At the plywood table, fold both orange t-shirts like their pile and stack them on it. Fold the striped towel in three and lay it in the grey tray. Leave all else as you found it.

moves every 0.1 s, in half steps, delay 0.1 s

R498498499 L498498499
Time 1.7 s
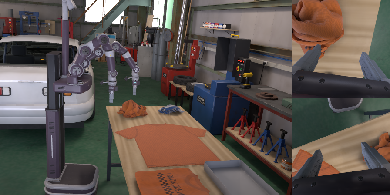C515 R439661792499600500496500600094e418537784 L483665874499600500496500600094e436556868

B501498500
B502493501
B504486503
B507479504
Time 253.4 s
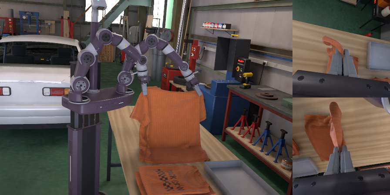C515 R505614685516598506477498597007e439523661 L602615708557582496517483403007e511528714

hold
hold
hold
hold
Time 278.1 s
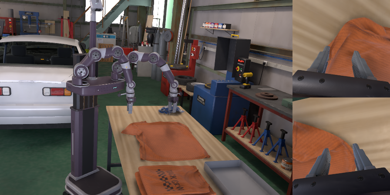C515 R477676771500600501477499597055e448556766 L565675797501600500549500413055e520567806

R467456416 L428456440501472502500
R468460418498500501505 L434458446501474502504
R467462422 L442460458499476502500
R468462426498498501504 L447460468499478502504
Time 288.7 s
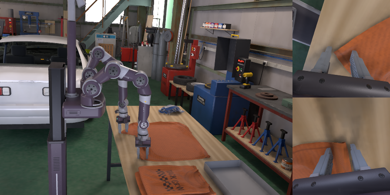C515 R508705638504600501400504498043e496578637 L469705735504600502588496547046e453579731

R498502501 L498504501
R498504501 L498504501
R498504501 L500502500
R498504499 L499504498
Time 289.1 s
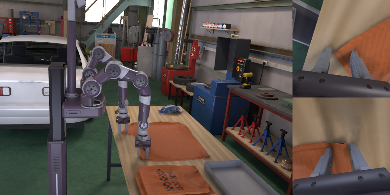C515 R508706638504600501400504498044e496579637 L469706735504600502588496547046e454580731

R500504500500500500497 L500504500500500500497
hold
R502504499499500498494 L502502501499500498493
R502504499 L505502503
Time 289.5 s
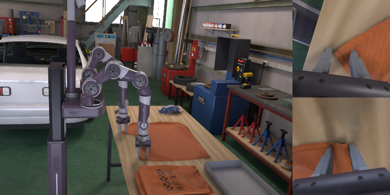C515 R508706638504600500400504497037e496579638 L469706735504600502588496547039e454580731

R504502499499500498497 L505502503502500499496
R504502501 L505502503
R504504501501500498496 L505502503501500498496
L503502503
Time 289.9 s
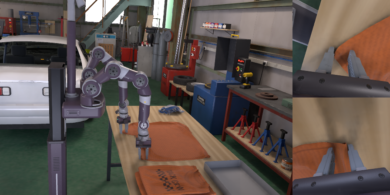C515 R509706638506600500400506498030e496579638 L470706735504600503588495547031e454580731

R504502501499500498496 L503502503501500498497
R506502500499500496500 L505502503
R504504499499500496497 L506502505501502498495
L506502505501500496500
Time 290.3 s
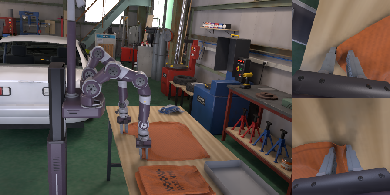C515 R509706638507600500400507498025e496579638 L471706735506600503588494547023e453580731

R506502500501500496495 L503502503501500498496
R508502500 L505502503503500497500
R504502501501500496496 L506502505503498495496
R506502500500500494500 L506502505502498493500
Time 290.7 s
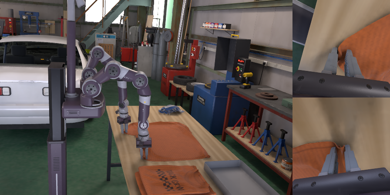C515 R510706638509600501400509498016e496579638 L472706736507600504588492547016e452581731

R504502501500500492497 L503502503504502493496
R504504501501500489500 L503502503507502490500
R502502499502500491496e500506500 L503502503507500490497e511500495
R504502501500500494500 L502502501507500490500
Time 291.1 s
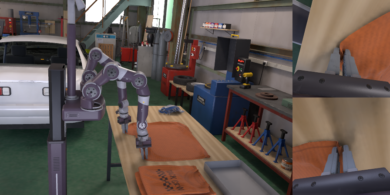C515 R511705638514599501401514498009e494579637 L473706737510599506587489547010e450581731

R506502500501500496496 L510510499504500486496e518506499
R502500499 L510508493
R500500500499500498497 L511502488497502490497
R500500500 L506502492
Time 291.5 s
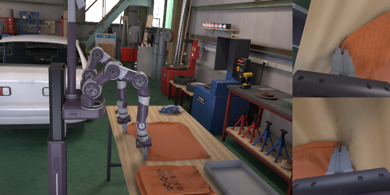C515 R512706639517599501401517498003e495579637 L473706738514599509587483546003e452580730

R500502500
L500502500
hold
hold
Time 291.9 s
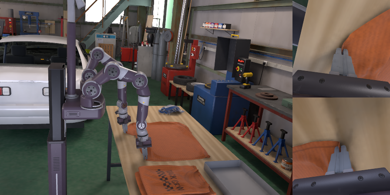C515 R512706639517598500402517497003e495580638 L474706737515598508587483546003e453580730

hold
R499496498 L500496500497500503500
R499492498 L500490500496502507500
R498486499500498500500 L498484501493504512500
R498482499 L496482501492504517500
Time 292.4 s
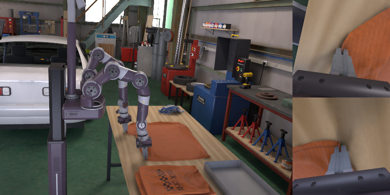C515 R513705638517598501402517497003e495579637 L474704737511599506588487546003e455579731

R497482497502498499500 L492482500492504517500
R497484497502496499500 L492484500494504516500
R496488495500496500500 L494484502494506514500
R497490490501496502500 L488486503493508512500
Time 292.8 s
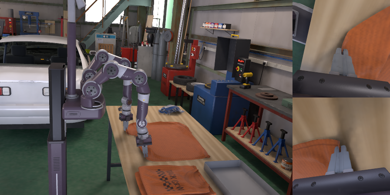C515 R512701638518598502402518495003e494575636 L473701737499600501590501543003e465574735

R498490486500492500500 L478488509496512509500
R498492480500490500500 L465488510498516507500
R497494476500490500500 L457490510497518505500
R497494474498490501500 L451492510497516505500
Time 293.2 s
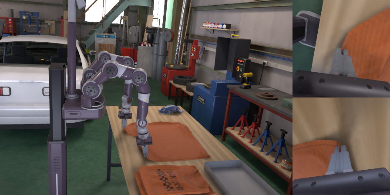C515 R512700634517599503402517489003e494574633 L468698739492600498594508534003e469571739

R499496475498490499500 L451496510497516505500
R498500480499492498500 L455500509499516504500
R496502480500492500500 L459504508499514502500
R496504480498492501500 L460508505497514503500
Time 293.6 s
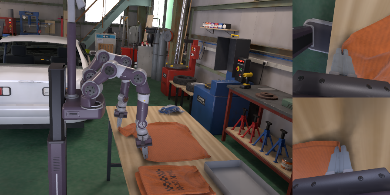C515 R512700629517598504403518482003e494573628 L459698741489599497597511522003e465570743

R497504484498494501500 L466506504499512502500e489510512
R497504490500496500500 L473506501499508502500e495508506
R498502494 L485504500e499506504
L494500500e502502501
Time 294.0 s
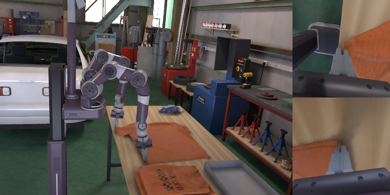C515 R512701626516599504404517478003e494575625 L452699742487599496598513515003e462572745

Le504500499
hold
hold
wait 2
R498498499
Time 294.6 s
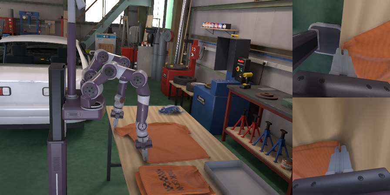C515 R512701626516599504404517478003e494575625 L452699742487599496598514515003e462572745

L496500499
hold
hold
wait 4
L496498501501500502500
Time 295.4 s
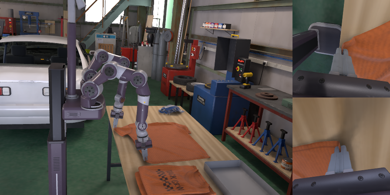C515 R512701626516599504404517478003e494575625 L452699742487599496598514515003e461572745

L494498502
Le502500499
L494500500501500502500
Re502500499 L493498498e499500498
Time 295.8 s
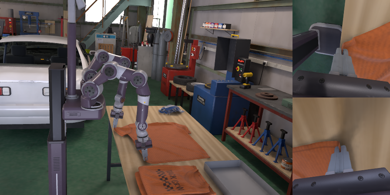C515 R512701626516599504404517478003e494575625 L452699742486599496598515515003e462572745

L493498498e498500499
L495498497499502502500e502500499
L495498497
L497500497498500501500
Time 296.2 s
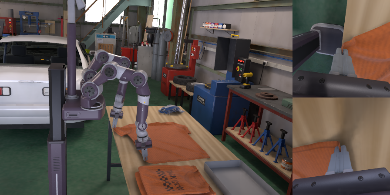C515 R512701626516599504404517478003e494575624 L451699742484599496598516514003e462572745

L497500497
L497498497498500501500
L497498497498500501500
L499500496498500499500
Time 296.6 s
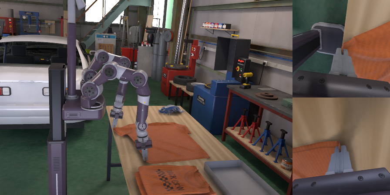C515 R512701626516599504404517478003e494575624 L450699741484599495598517514003e463572745

hold
L502498499499500498500
hold
L502500499499500498500
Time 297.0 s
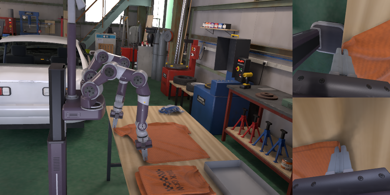C515 R512701626516599504404517478003e494575624 L451699741485599494598516514003e462572745

L502500501501500498500e506502500
Le507500502
L499500502501500498500e507500502
L499500504e505500503
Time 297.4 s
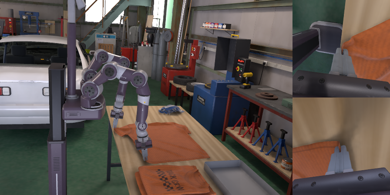C515 R512701626516599504404517478003e494575624 L452699741486599494598515514003e462572745

L499500504501500498500e507500502
Le506500500
L498498501501500498500e509500502
L499498502e506500500
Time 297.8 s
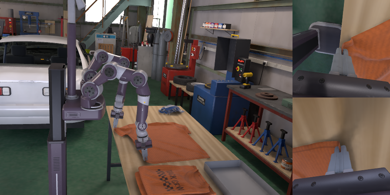C515 R512701626516599504404517478003e494575624 L452699742486599495598514514003e461572745

L498500501502500499500e505500503
L496500501e504502501
Le502500501
hold
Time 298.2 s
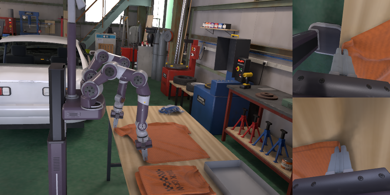C515 R512701626516599504404517478003e494575624 L452699742487599496598514515003e462572745

hold
R490498495
R482498489
R479498485
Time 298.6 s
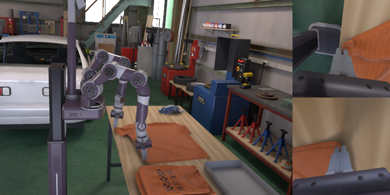C515 R510701625516599504404517478003e494575624 L452699742487599496598514515003e462572745

R482498487 L498498499
R489498491
hold
hold
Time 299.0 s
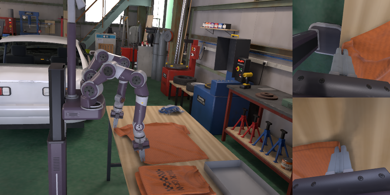C515 R507701623517599505404517478003e493574621 L452699742487599496598514515003e462572745

hold
B496500500
B485500500
B471500499
B462500499
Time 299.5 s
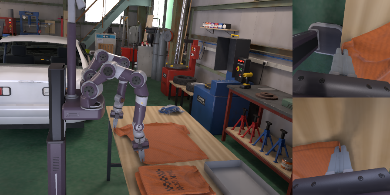C515 R506701623516599504404516478003e490574621 L450700742486599496598514515003e459572744

B464500499
R496498501499498498500 B475500499
hold
hold
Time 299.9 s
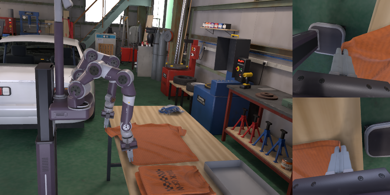C515 R489700619518598505404518478003e476574617 L434699738488599497598513514003e445572741

R513504502
hold
hold
hold
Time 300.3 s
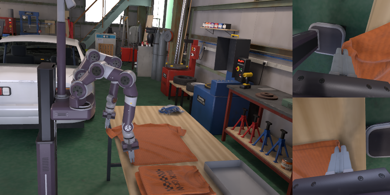C515 R492701619516599504404517478003e476575617 L437700738486599496598514514003e446572741

hold
hold
hold
hold
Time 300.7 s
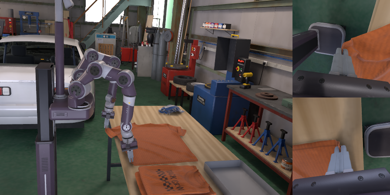C515 R490701619517598504404518478003e476575617 L436699738487599496598514514003e446572741

hold
hold
L498498501
L502496501
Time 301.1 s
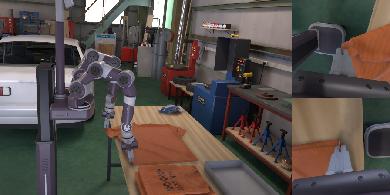C515 R491701619517598504404517478003e476574617 L436699738487599496598514514003e445572741

L505496503
L505494503
L506492505502498499500e504494501
L506492505e503492497
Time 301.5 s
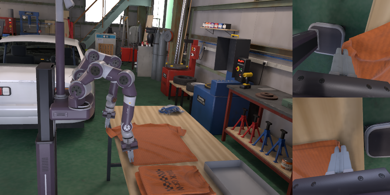C515 R491701619517598504404517478003e476574617 L437698739487599496598514514003e447571741

Re498500501 L507490504e508492500
L507490504501500502500
L509488504e508490500
Re498500501 L509490504500498500500e504490499
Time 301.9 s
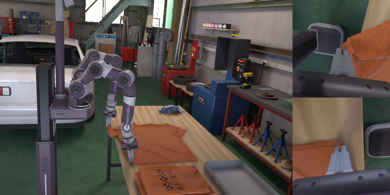C515 R491701619517598504404518478003e476574617 L439696740486599497598514516003e449570742

L509486504
L509488502
L508490500
L508490500500498500500
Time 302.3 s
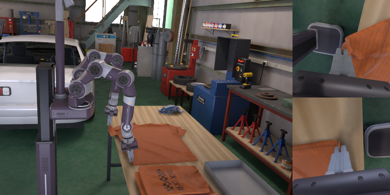C515 R491701619517598504404517478003e475575617 L441694740486599497598514516003e450567742

L506492500e499494498
L504494501e497496497
L502494499e499496498
L502494499
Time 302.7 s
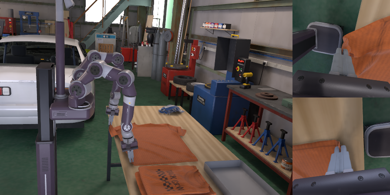C515 R491701619517598504404517478003e475575617 L443693740486599497597514518003e451566742

hold
hold
hold
hold
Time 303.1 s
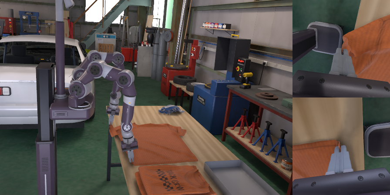C515 R491701619517598504404517478003e475575617 L444692740486599497597514517003e451565742

Re510500499 Le498500501
hold
hold
hold
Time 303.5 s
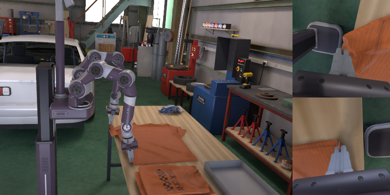C515 R491701619517598504404517478003e477574617 L444692740486599497597514517003e451565742

hold
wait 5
R502496501499500502500 L509490502499498498500
R509492504497500505500 L522480504
R512490505498500507500 L528476504
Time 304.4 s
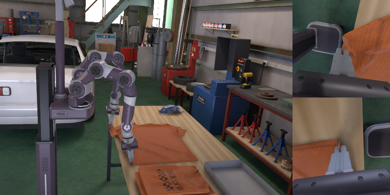C515 R491701619516599504404517478003e477574618 L445691740487599497597514518003e452564742

R514490504498500509500 L531474506501500498500
R511490503498500509500 L531474506
R511488501498500507500 L526476503501498498500
R509488504498498507500 L521480502
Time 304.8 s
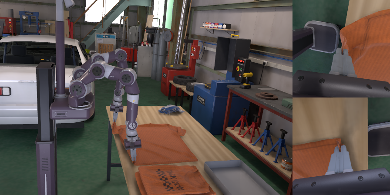C515 R494699620510599502403510478003e479572620 L452686742488599498598512519003e457558742

R509490504498498507500 L522478504499500498500
R511490503498500507500 L531472506498500499500
R516486504498500507500 L539464505499498496500
R518484505498500509500 L543458506
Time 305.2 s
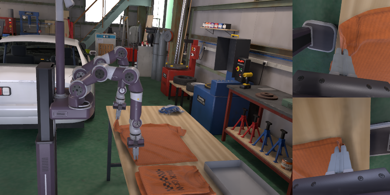C515 R497696620505600501403505477003e483570621 L458681743489599498597511519003e456554741

R521482507500500508500 L542454507501498498500
R523482506502500506500 L544458508501498496500
R525484507502500506500 L546466508
R527488507498500507500 L548478509499498496500
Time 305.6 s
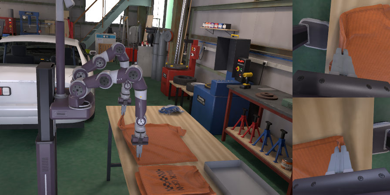C515 R501693622499600500403499477003e487567623 L468671744492600498597508521003e452547739

R531494508496500509500 L555492511501498496500
R532498509498500509500 L557504510501498496500
R529500508500500506500 L555508509
R522504504499500504500 L548516509501498498500
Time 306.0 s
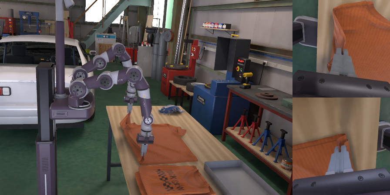C515 R508692623492600498403492477003e488569625 L480669746494600498597506523003e454549738

R518506503499500502500 L544528508
R514508504499500502500 L542538509501500496500
R514510504499500502500 L542544509
R512512505499500504500 L542546509
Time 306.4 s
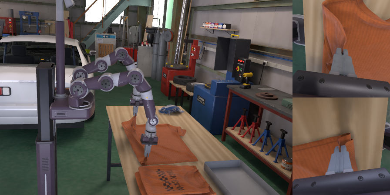C515 R513694624489599498403489477003e489573626 L491675748495600499597505523003e459558739

R511512503499500504500 L540546509
R511512503 L540544509501500496500
R513512502499500502500 L540542509
R513510502 L542540509501500496500
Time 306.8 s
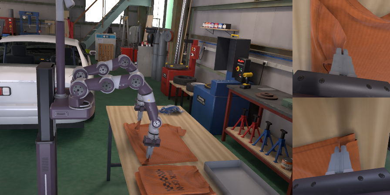C515 R516697625486599497404486477003e490578627 L501686750496600499597504523003e464570740

R511510503 L542540509501500496500
R511510503501500502500 L540540509501500496500
R509510504 L540540509501500496500
R509508504499500502500 L536534508501500496500
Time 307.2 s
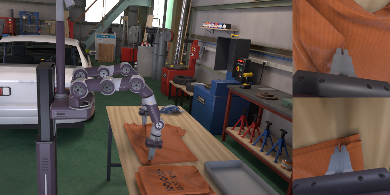C515 R519700626484599497404484478003e491583628 L510695752498600499597502523003e467584740

R505506503 L525526507
R502504501 L514516504501500498500
hold
hold
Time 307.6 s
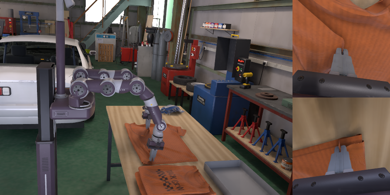C515 R521702626483598496404483478003e491587628 L516701753500600500597501523003e468595740

hold
hold
hold
B505500500
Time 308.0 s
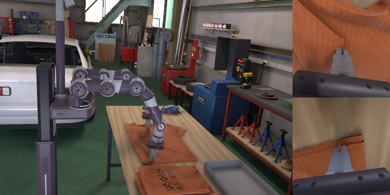C515 R521702626483599496404483478003e491587628 L516701753500600500597500523003e468595740

B515500501
B521500501
B516500501
hold
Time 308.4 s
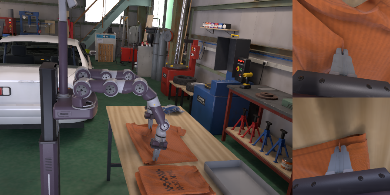C515 R527702628483599496404483477003e497587630 L522701755500600500597500524003e473595742

hold
hold
hold
hold
